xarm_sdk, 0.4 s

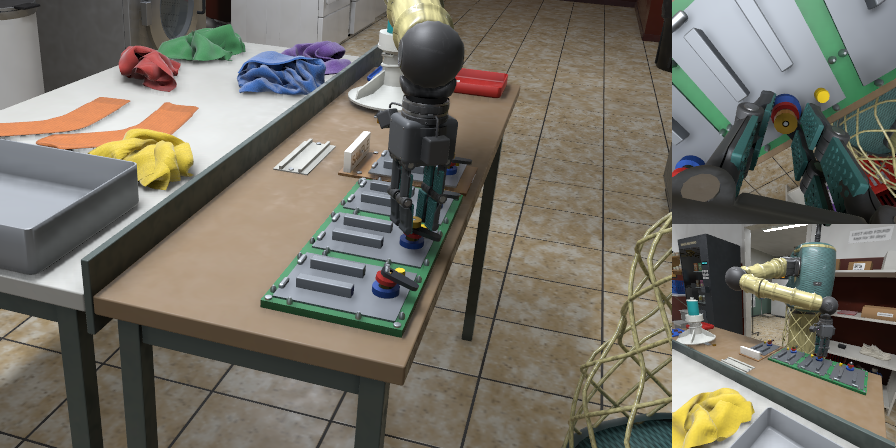R 638 -63 63, -1 0 -100, -100 -7 1, 29. Camera 1073 864 515, -29 -86 -42, -95 30 5
arm.set_servo_cartesian([638.1, -62.6, 63.2, 179.6, -0.1, -85.8])
arm.set_gripper_position(219)

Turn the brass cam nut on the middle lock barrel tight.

arm.set_servo_cartesian([638.2, -63.5, 64.2, 179.6, 0.2, -66.0])
